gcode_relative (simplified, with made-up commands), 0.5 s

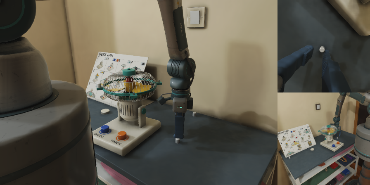R 552 49 45, -1 -1 -100, 75 67 -2, 30. Base. Camera 12 -460 464, 54 77 -33, 81 -59 -4

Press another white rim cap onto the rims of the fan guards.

G91 G1 X3.0 Y1.9 Z-9.2
